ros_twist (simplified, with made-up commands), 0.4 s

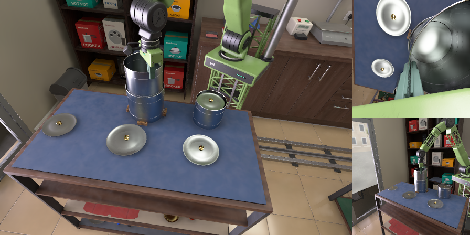R 753 -59 1166, 1 0 -100, -39 -92 0, 2. Base. Camera 1205 392 1610, -57 -39 -72, -62 78 6

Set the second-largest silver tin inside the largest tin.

twist: {linear: {x: 0.006, y: 0.010, z: -0.118}, angular: {x: 0.00, y: 0.00, z: 0.00}}
gripper: {position: 0.000}
cmd_vel: {linear: {x: 0.000, y: 0.000}, angular: {z: 0.000}}
